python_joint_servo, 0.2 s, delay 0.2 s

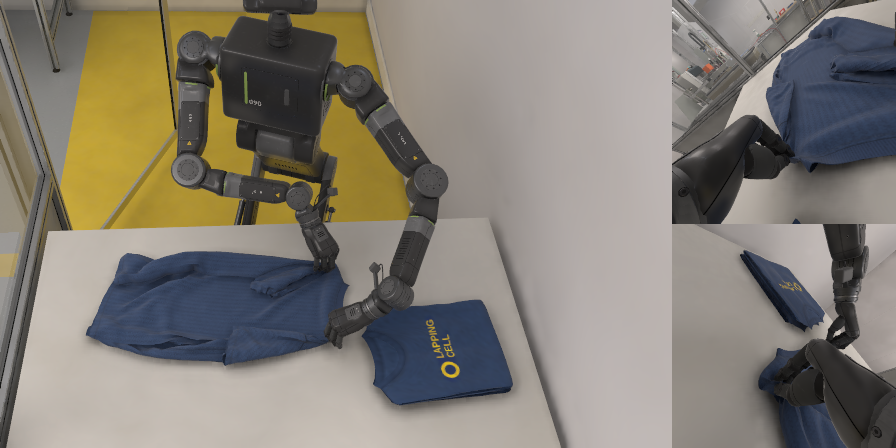R joints 51 -7 -93 87 18 -61 52, 314 249 832, 7 8 -99, 61 78 11, 0, tips 14 38 125, 21 52 126, 4 54 125, -11 44 120, -28 49 109. L joints 56 51 -73 59 127 -52 -81, 532 329 833, 8 -15 -99, -46 87 -17, 0, tips 13 -48 122, 22 -50 126, 5 -50 125, -13 -47 122, -28 -49 109. Torso joints 351. Base. Camera 1545 453 2465, -64 -10 -76, -24 97 8
right.servo_j([0.892, -0.125, -1.627, 1.526, 0.311, -1.061, 0.914])
right.gripper.move(0.000)
right.move_thumb(0.014, 0.038, 0.125)
right.move_index(0.021, 0.052, 0.126)
right.move_middle(0.004, 0.054, 0.125)
right.move_ring(-0.011, 0.044, 0.120)
right.move_little(-0.028, 0.049, 0.109)
left.servo_j([0.982, 0.899, -1.274, 1.029, 2.219, -0.905, -1.421])
left.gripper.move(0.000)
left.move_thumb(0.013, -0.048, 0.122)
left.move_index(0.022, -0.050, 0.126)
left.move_middle(0.005, -0.050, 0.125)
left.move_ring(-0.013, -0.047, 0.122)
left.move_little(-0.028, -0.049, 0.109)
torso.move(0.351)
base.move(0.000, 0.000, 0.000)

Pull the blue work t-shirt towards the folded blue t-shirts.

right.servo_j([0.854, -0.121, -1.614, 1.517, 0.289, -1.051, 0.897])
right.move_thumb(0.019, 0.075, 0.107)
right.move_index(0.018, 0.030, 0.116)
right.move_middle(0.005, 0.045, 0.121)
right.move_ring(-0.011, 0.043, 0.120)
right.move_little(-0.028, 0.050, 0.109)
left.servo_j([0.964, 0.877, -1.259, 0.989, 2.232, -0.911, -1.457])
left.move_thumb(0.020, -0.075, 0.107)
left.move_index(0.018, -0.030, 0.116)
left.move_middle(0.005, -0.041, 0.120)
left.move_ring(-0.013, -0.046, 0.122)
left.move_little(-0.028, -0.048, 0.109)
